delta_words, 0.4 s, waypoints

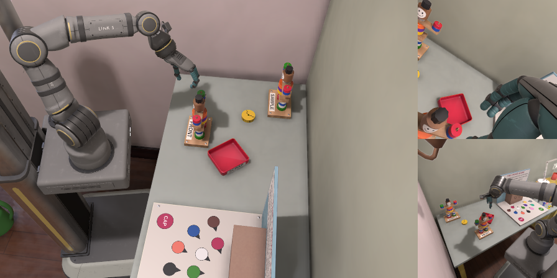R -77 895 833, 0 100 0, 88 0 -48, 38, tips 13 14 104, 18 65 105, 4 65 106. Base. Camera 1961, -1 83 56, 100 1 0

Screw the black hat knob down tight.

R left 1 up 1 tipaway 0 open 1t500500500i500500500m500500500 B500500500
